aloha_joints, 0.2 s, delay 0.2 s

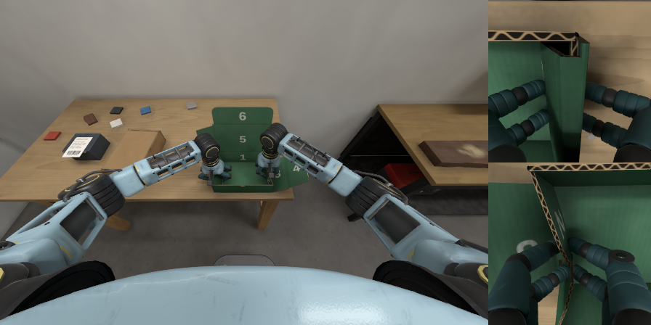R joints 44 21 -60 84 47 -93 -40, 478 -94 891, -1 0 -100, 1 100 0, 0, tips 19 -9 130, 19 4 127, -19 7 127, -19 -6 127. L joints 48 29 -72 86 54 -84 -37, 467 121 862, 1 0 -100, 0 100 0, 31, tips 19 17 109, 19 -30 114, -19 -29 113, -19 13 109. Torso joints 806. Base. Head 0 56. Camera 125 0 1494, 56 0 -83, 0 -100 0
[0.841, 0.511, -1.248, 1.507, 0.945, -1.459, -0.648, 0.28, 0.019, 0.017, 0.109, 0.019, -0.030, 0.114, -0.019, -0.029, 0.113, -0.019, 0.013, 0.109, 0.771, 0.373, -1.043, 1.468, 0.827, -1.630, -0.691, 0.00, 0.019, -0.009, 0.130, 0.019, 0.004, 0.127, -0.019, 0.007, 0.127, -0.019, -0.006, 0.127, 0.806, 0.000, 0.000, 0.000, -0.001, 0.978]

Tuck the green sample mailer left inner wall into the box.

[0.835, 0.515, -1.250, 1.498, 0.942, -1.448, -0.657, 0.00, 0.019, 0.003, 0.101, 0.019, -0.007, 0.103, -0.019, -0.007, 0.102, -0.019, -0.003, 0.096, 0.770, 0.373, -1.042, 1.466, 0.828, -1.627, -0.692, 0.00, 0.020, 0.011, 0.120, 0.017, -0.023, 0.108, -0.021, -0.021, 0.106, -0.021, 0.021, 0.107, 0.806, 0.000, 0.000, 0.000, -0.003, 0.976]
